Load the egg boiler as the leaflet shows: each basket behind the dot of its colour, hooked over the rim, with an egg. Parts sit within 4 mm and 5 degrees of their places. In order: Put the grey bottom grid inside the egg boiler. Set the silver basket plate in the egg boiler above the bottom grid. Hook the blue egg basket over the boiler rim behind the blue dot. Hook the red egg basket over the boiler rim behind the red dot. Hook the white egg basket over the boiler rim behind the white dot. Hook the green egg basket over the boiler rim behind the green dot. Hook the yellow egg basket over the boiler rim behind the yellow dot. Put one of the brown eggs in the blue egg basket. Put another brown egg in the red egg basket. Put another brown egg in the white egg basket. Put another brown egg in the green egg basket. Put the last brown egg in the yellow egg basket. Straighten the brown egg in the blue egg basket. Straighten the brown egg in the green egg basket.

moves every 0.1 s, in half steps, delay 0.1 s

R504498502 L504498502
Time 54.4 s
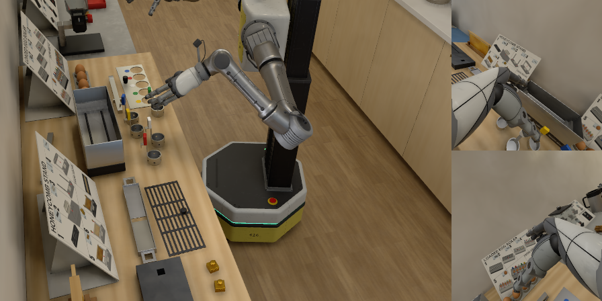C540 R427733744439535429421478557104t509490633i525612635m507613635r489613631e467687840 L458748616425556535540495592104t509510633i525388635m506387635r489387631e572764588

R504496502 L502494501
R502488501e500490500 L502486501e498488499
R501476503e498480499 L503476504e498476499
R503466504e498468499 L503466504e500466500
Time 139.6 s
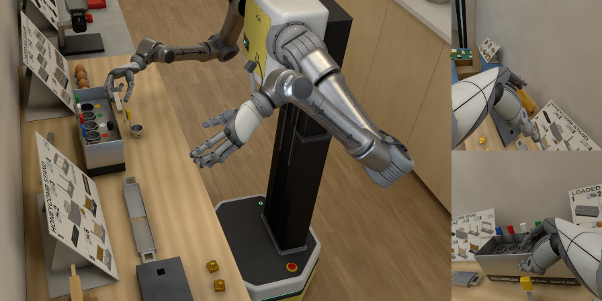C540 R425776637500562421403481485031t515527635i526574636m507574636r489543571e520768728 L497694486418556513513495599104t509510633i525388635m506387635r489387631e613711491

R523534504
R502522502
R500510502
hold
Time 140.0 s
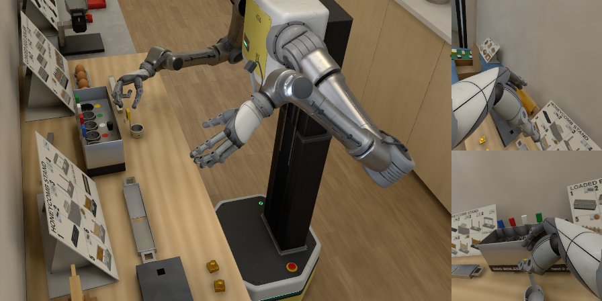C540 R426780637499561421403480485031t515527635i526574636m507574636r489543571e524768728 L496694486418556513513495599104t509510633i525388635m506387635r489387631e613710491

hold
hold
hold
R501512504t501504500i500496500m500497500
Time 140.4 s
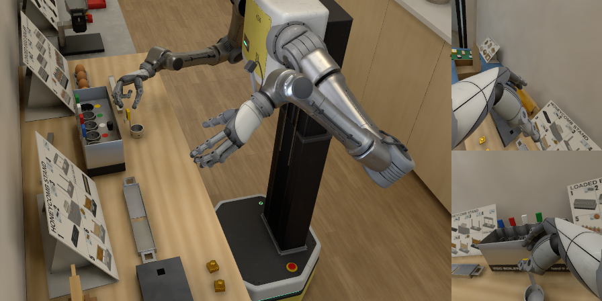C540 R427780637499561421403480485031t515527635i526574636m507574636r489543571e524768728 L496694486418556513513495599104t509510633i525388635m506387635r489387631e613711491

R501524504t501507500i500493500m500494500
R503530504i500493500m500494500
R503530504t501506500i500493500m500494500
R502528502t501505500i500493500m500494500
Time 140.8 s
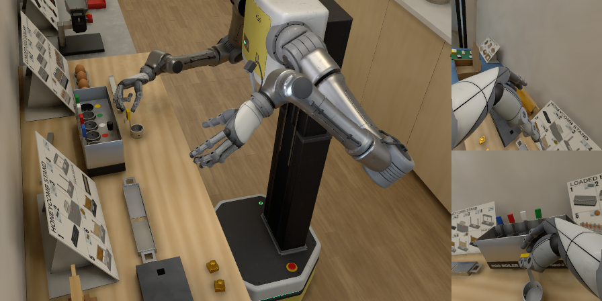C540 R427787637499561421403480485014t516535635i526565636m507566636r489543571e525768728 L496694486418556513513495599104t509510633i525388635m506387635r489387631e613711491

R500524502t501505500i500493500m500494500
Rt501505499i500493499m500494499
R501504504t500502499i499496499m500498499
Rt501508498i498495498m499497498r500500499
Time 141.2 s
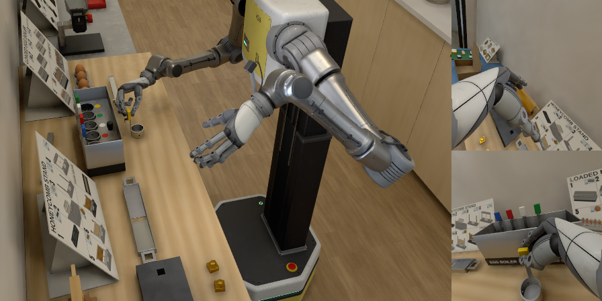C540 R426789637499561421403480485009t516536635i526562637m507562636r489543571e525768728 L496694486418556513513495599104t509510633i525388635m506387635r489387631e613711491

R502500502t501514496i498493497m499495497r500500497
Rt502516495i498491497m499493497
Rt501515495r500500497
Rt501515495r500500497
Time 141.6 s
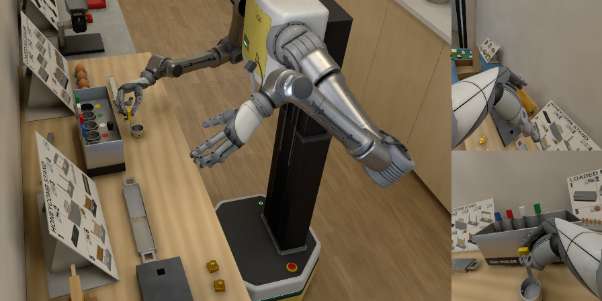C540 R427789637499561421403480485008t516538634i526562636m506562635r489543567e526768728 L496694486418556513513495599104t509510633i525388635m506387635r489387631e613711491

R500496502t501514495i498490496r500500497
R500480502t501514495m500494497r500501497
R500458502t501515495r500501497
R500422502t501516495i499493498m500495498r500501497
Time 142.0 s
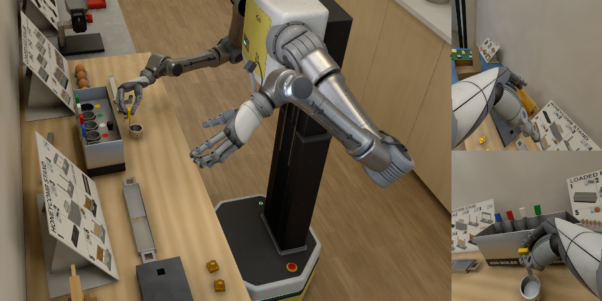C540 R426786637499561421403480486007t516537634i525560636m507561635r489544564e525768728 L496694486418556513513495599104t509510633i525388635m506387635r489387631e613711491

R500390502t501516495
R491370506t501516494r500501498
R473368509500502500500t501516495i498492497
R442382515500504500500t501516495r500502499
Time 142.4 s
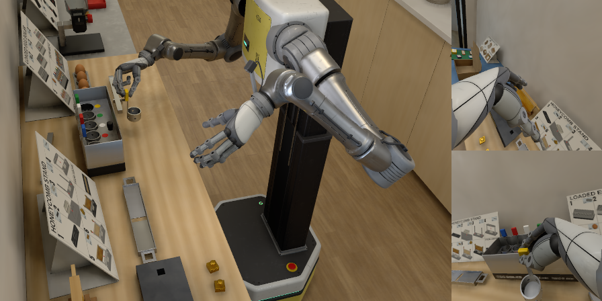C540 R423758638498561421403480487007t516537634i526561636m507561635r489545561e517767729 L496694486418556513513495599104t509510633i525388635m506387635r489387631e613711491

R417402522498504500500t501516495
R392430529498504500500t501516495
R378454532t501516495
R372480533500504500500t501516495
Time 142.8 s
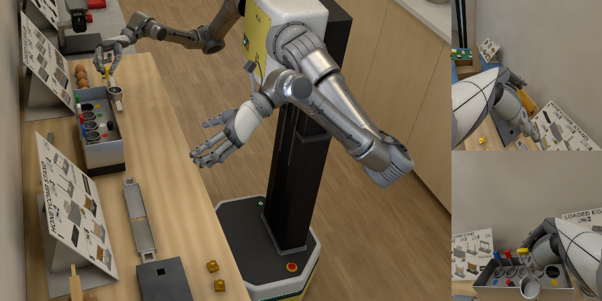C540 R403746642497561421403481488007t516537634i525561636m507561635r489547560e495759732 L496694486418556513513495599104t509510633i525388635m506387635r489387631e613711491

R376506533500506500500t500516495
R401550524t500516495
R433584513500504502500t500516495
R466582505t500516495
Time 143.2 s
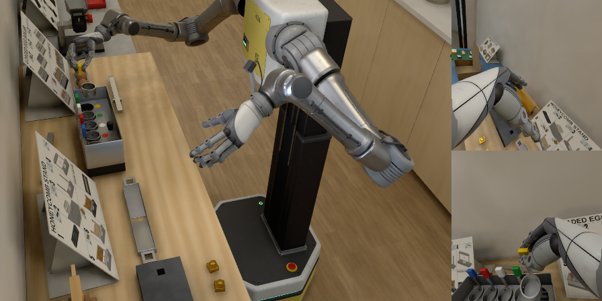C540 R382754647496561421402481490007t516537635i525561636m507561635r489547560e484754730 L496694486418556513513495599104t509510633i525388635m506387635r489387631e613711491

R488558500t500516495
R498530500t500516495
R502514502t500516495i499493497
Rt500516494
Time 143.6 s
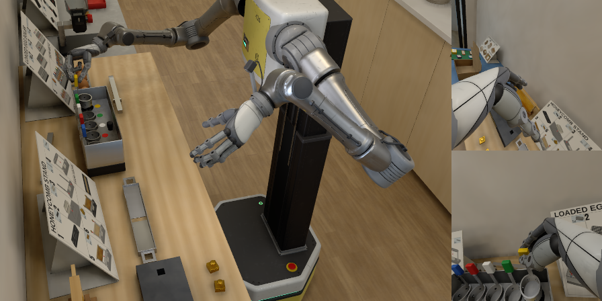C540 R380762647495561421402480491007t516537635i526561636m507561635r489547560e484756728 L496694486418556513513495599104t509510633i525388635m506387635r489387631e613711491

Rt500516494
Rt500516495
Rt500515495
Rt500516495
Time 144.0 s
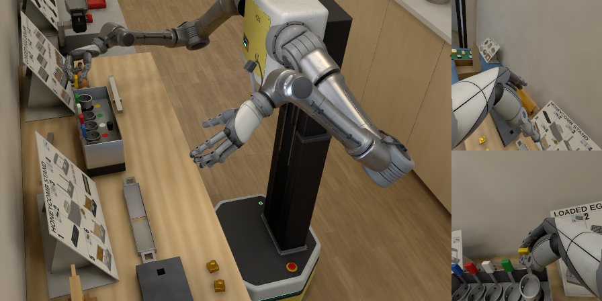C540 R380762647495561421402480491007t516537634i526561635m507561635r489547560e485756728 L496694486418556513513495599104t509510633i525388635m506387635r489387631e613711491

R498502498501496496500t500516495
R493506497505492493500t500516495
R489508498506488489500t500516495
R490512500506488489500t499516495
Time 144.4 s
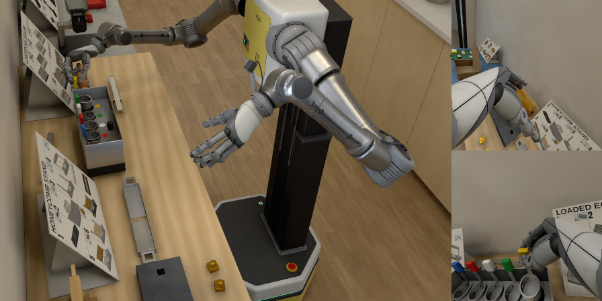C540 R378764646503563423402486485007t516537634i526561635m507561635r489547560e480752729 L496694486418556513513495599104t509510633i525388635m506387635r489387631e613711491

R494514499504492491500t499516495
R498518502t499516495
R502520502t499516495
R502522502t499516495
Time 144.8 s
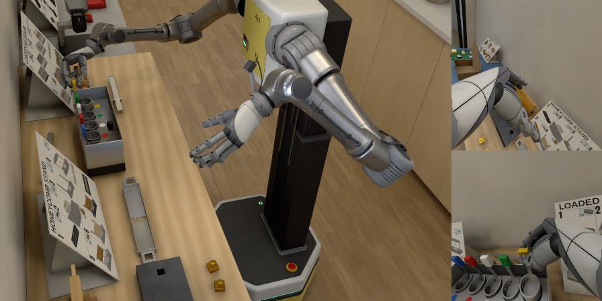C540 R378768646507564424402489482007t516537635i526561635m507561635r489547560e477750729 L496694486418556513513495599104t509510633i525388635m506387635r489387631e613711491

R502520502t499516495m500496498
R500516502t499516495
R500510502t499516495
R502504502t499515495m499495498
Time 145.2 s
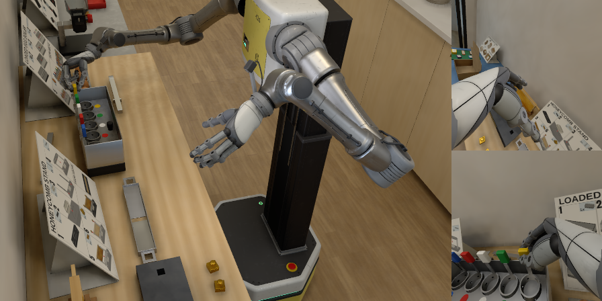C540 R378771646507565424402489482007t516538635i526561636m507562635r489547560e478751729 L496694486418556513513495599104t509510633i525388635m506387635r489387631e613711491

Rt499515495
R502498502t499515495
Rt499515495
Rt499515495
R502498502500498500500t499512496i499494498m500496498
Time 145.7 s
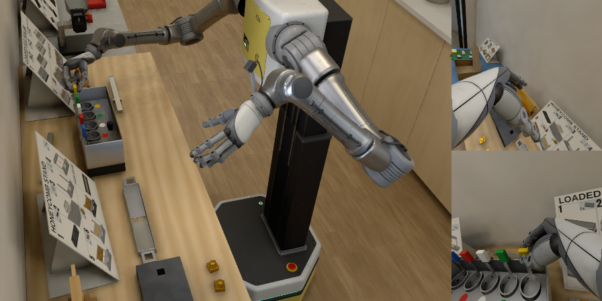C540 R378772646507565424402489482007t516538634i526561636m507562635r489547560e478751729 L496694486418556513513495599104t509510633i525388635m506387635r489387631e613711491

Rt500504499i500498500m500499500
R500500502t500499500i500501500m500501500
hold
Ri500501500m500501500
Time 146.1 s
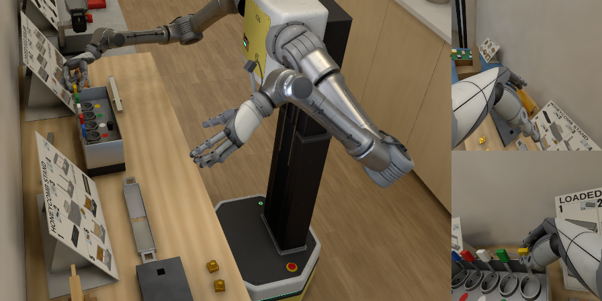C540 R378772646507565424402490482011t516536635i526562636m507563635r489547560e478751729 L496694486418556513513495599104t509510633i525388635m506387635r489387631e613711491

Rt500499500i500501500m500501500
Rt500497500i500503500m500503500
Rt499494500i499507500m500506500r500499503
R502496502t499492500i500510500m500509500r500499506
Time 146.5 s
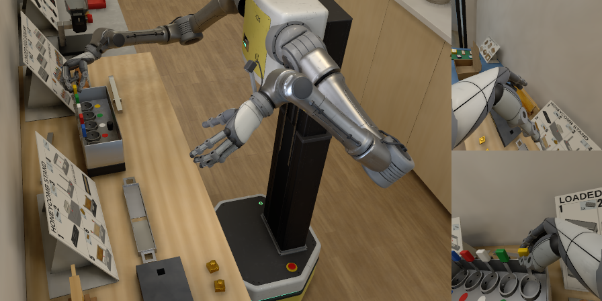C540 R378772646507565424402490482017t516533635i526566636m507567635r489546561e478751729 L496694486418556513513495599104t509510633i525388635m506387635r489387631e613711491

R502484502t499491500i500511500m500510500r500499506
R501472506t499490500i500510500m500511500r500499506
R498468521500502500500t498490500i500510500m500511500r500498505
R494474542502504500500
